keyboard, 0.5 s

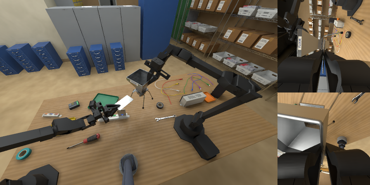R 54 342 403, -50 82 -28, 77 27 -58, 4. L -119 440 319, 83 1 56, 1 100 -4, 1. Camera 670, 0 72 70, 100 0 0

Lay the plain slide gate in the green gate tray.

R> f38 s1 x4 L> a99 f21 w40 k9 q2 j7 x1
